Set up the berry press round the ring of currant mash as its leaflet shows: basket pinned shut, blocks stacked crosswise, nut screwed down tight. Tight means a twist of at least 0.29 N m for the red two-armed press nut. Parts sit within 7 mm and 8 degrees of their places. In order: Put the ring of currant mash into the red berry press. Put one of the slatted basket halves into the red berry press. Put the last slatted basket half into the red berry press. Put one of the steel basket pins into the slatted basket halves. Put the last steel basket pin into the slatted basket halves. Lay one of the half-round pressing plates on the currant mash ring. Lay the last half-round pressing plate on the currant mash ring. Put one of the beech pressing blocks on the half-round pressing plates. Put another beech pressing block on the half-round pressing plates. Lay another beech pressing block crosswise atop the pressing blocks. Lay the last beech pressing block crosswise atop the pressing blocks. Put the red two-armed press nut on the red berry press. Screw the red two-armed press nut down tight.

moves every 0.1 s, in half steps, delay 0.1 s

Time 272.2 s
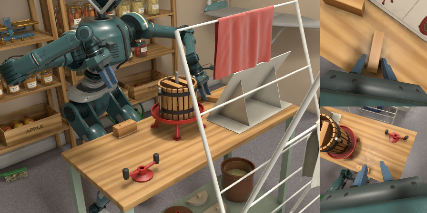C525 R450625567540591487469500405036e360605561 L554690672536591480452499412040e531625756

hold
hold
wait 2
L500494500
L500486500
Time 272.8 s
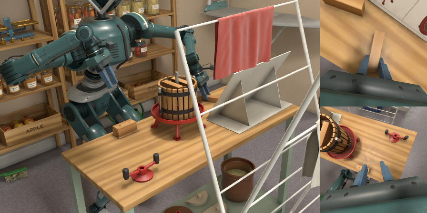C525 R450625567540591487469500405036e360605561 L554690672536591480452499412027e531625756

L501472496500504500500
L501460492500508500500
L502448484500514500500e508474497
L501442476500520500500
